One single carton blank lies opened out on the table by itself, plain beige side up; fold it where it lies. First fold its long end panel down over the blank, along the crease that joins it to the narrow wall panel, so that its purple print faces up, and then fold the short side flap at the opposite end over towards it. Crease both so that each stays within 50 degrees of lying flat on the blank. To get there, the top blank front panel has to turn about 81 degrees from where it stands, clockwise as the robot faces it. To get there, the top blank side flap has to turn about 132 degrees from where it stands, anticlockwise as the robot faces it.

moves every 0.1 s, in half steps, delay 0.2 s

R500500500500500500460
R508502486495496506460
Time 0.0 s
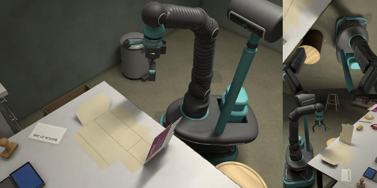C546 R509654430500600500500500600096e569643488

R521506464488490513460
R534510446483484520500
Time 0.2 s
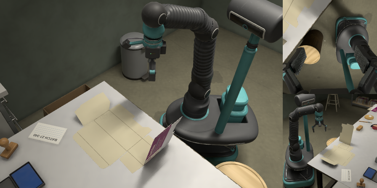C546 R509654430500600500500500600096e569643488

R537512435480480525500
R539512432478478526465
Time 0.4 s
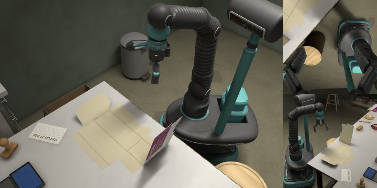C546 R511654427496600496497504600096e572643490

R541512431477478525500
R539514429477480525500
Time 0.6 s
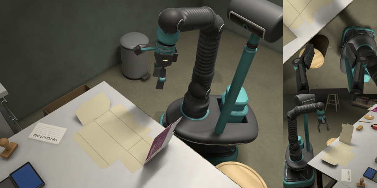C546 R516656418485598487487511598057e576642493

R539514432477480525500
R539514432477478525500
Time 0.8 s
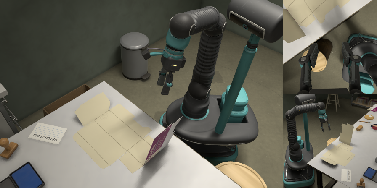C546 R520658411478595478478517596050e579642497

R539512432476478527500
R538514431477478528500
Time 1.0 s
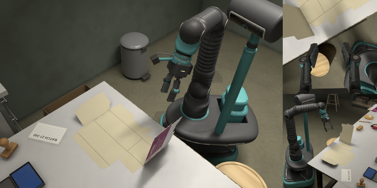C546 R524659404471590469469522592050e582642501

R538514431478478526500
R534514436479480522500
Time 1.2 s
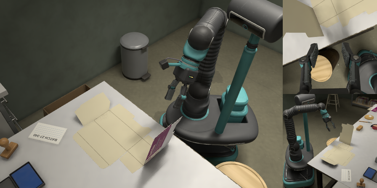C546 R527660398467586461462526589050e583642504

R530512445480484520500
R520508463487488515500
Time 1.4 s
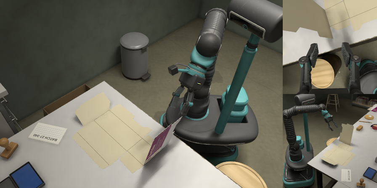C546 R531662391462579452453528584050e584642506

hold
R502500497
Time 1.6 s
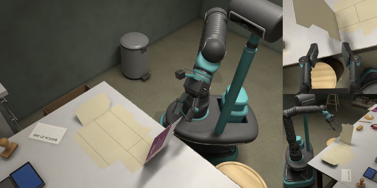C546 R535664384459572443444530578050e584642508

hold
hold
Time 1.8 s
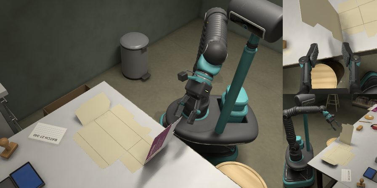C546 R536664383459570442443530576050e583642508

R486508482
R473516463
R459520458498502499500
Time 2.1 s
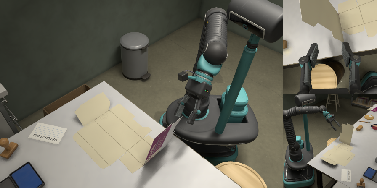C546 R536664383459570442443530576050e584642508

R450512466497504498500
R441506479496508495500
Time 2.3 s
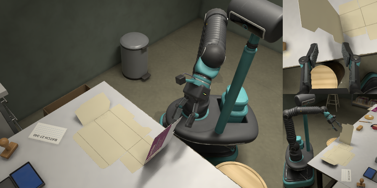C546 R533665379459570442443530576050e583642504

R436504496494514491500
R441500514491522489500
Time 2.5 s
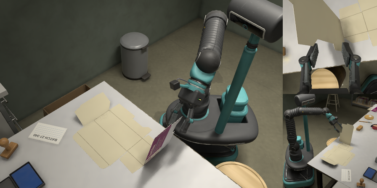C546 R528667375459570442444531577050e581642499

R447500526488528486500
R455502534487530483500
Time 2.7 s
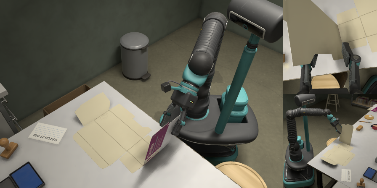C546 R523667374459571442447533578050e580642496

R461504541487532483500
R462508542486532485500
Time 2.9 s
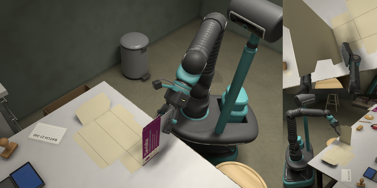C546 R516667376457570444459540582050e580642496

R462512539486532485500
R463518537486530485500
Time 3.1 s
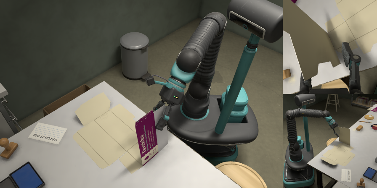C546 R511668380455571445471546584050e580642497

R464526536485530484500
R465530534485530484500
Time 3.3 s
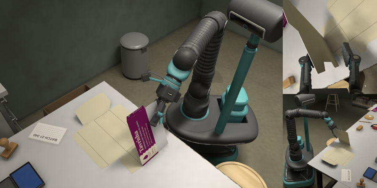C546 R507669385453570447484552584050e581642499

R468534531483530483500
R473536527483528483500
